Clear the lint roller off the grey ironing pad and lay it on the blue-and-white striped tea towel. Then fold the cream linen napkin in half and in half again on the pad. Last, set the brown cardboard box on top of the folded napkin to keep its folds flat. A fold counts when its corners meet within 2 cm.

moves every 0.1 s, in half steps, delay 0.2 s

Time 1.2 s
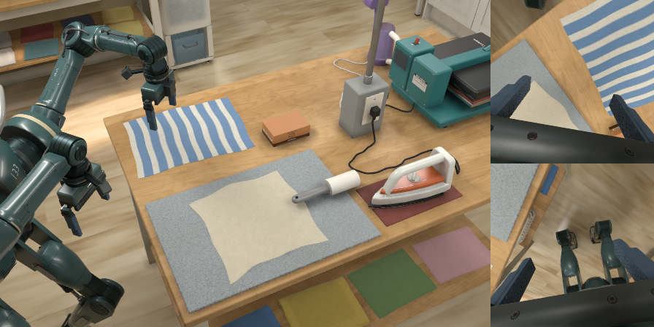C544 R402730447500600501466501406110e368689381 L435724534500600500534500594110e375685576

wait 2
L502500505498502499500
L505502513496502498500
L508504523495504496500
L511504531493506495500e490520519
L514508539492510492500e486526522
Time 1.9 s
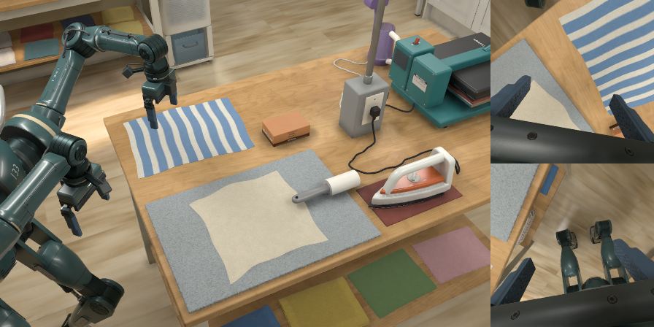C544 R402730447500600501466501406110e368689381 L435724536501600499535501594110e374686577

L518512545491512492500e486536527
L520518550489514491500e489548530
L522524551488518488500e491554531
L525534550488520488500e495558528
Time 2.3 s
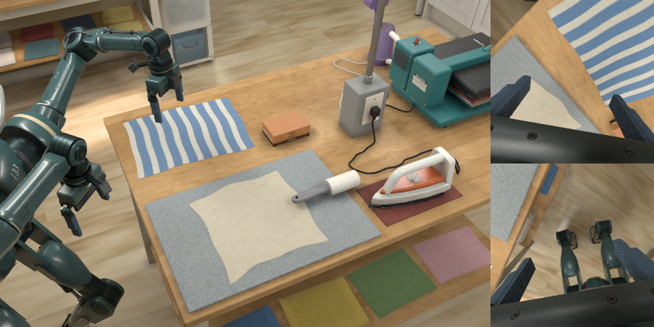C544 R402730447500600501466501406110e368689381 L439727546507599490544506590110e372695583

L530542547488524486500e500566526
L533550540488528486500
L537556531489534485500
L542562518491538485500e527580507
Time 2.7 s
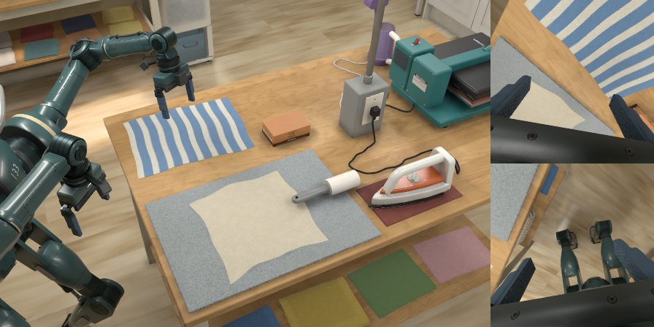C544 R402730447500600501466501406110e368688381 L445734555513597480557509581110e371705588

L549566501494542482500e537582500
L555568482495548481500e546580489
L561564463498554480500e556574480
L565558445503558477500e566566467
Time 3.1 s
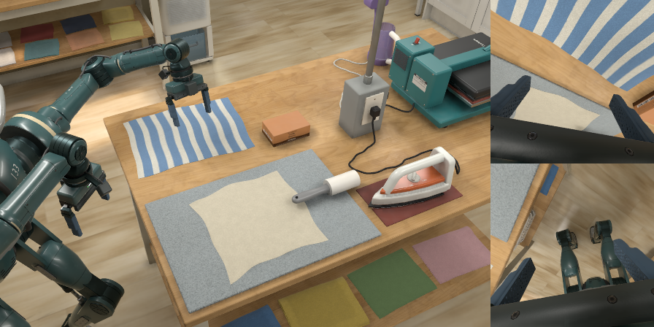C544 R402730447500600501466501406110e368689381 L454747558517594469579506561110e376722590

L571548424506562474500e571552456
L574540407512564472500e577540446
L580530388518568468500e583526433
L584520373524568464500e586514421
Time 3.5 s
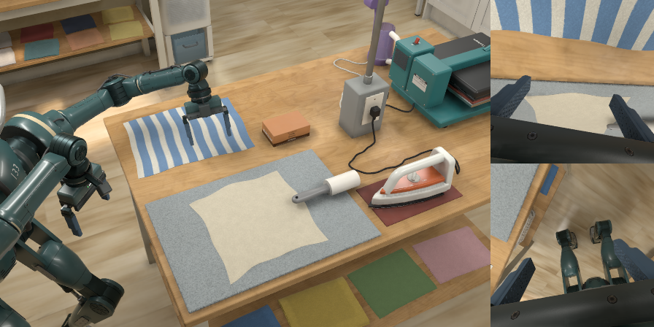C544 R402730447500600501466501406110e368689381 L468758545517591463597490521110e390737583

L585512360530566460500e582500413
L582508352535562458500e577492406
L577504350538556455500e567486404
L571498348541552450500e556484404
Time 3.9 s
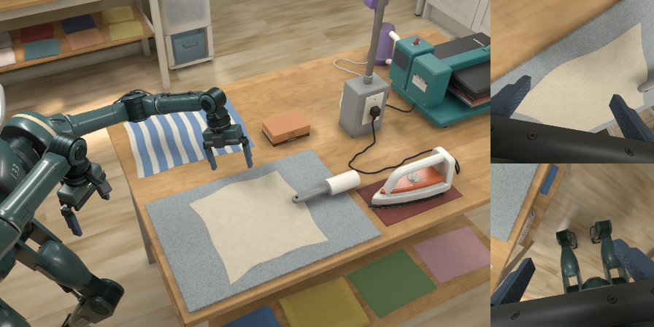C544 R402730447500600501466501406110e368688381 L486763517525592471589467469110e408740567

L565490352544550447500e548478403
L559484371547546446500e538474410
L556478404548538449500e524474428
L555474447548528453500e516468446
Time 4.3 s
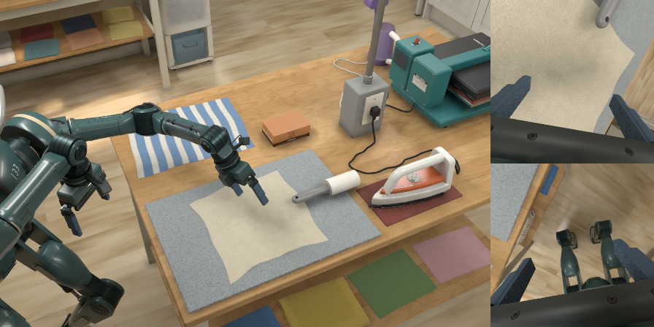C544 R402730447500600501466501406110e368689381 L502761483552585488550458424110e422734541

L553474492545518460500e509472469
L552474526543508466500e501476487
L549474549538500471500e498478499
L543476562534496475500e498480506
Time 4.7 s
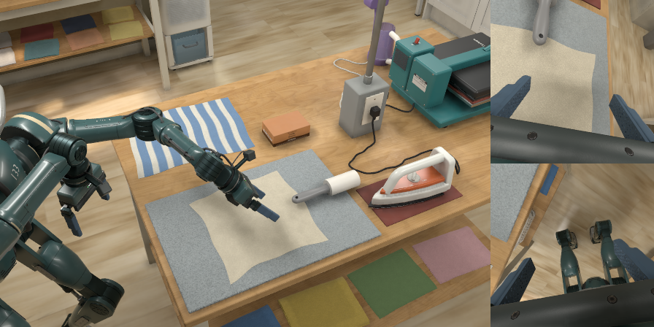C544 R402730447500600501466501406110e368689381 L512756477572569502528473408110e425730533

L535476565530496480500e497484512
L528480562526494485500e499486508
L522482551520494489500
L515486537514496493500
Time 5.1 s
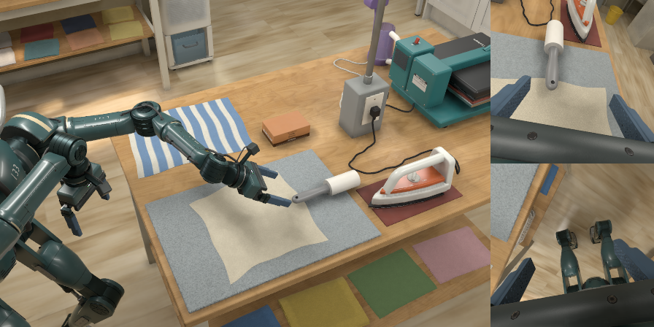C544 R402730447500600501466501406110e368689381 L521751489582553519527492404110e424725533

L510492524509498495500
L504496510
hold
L500500500
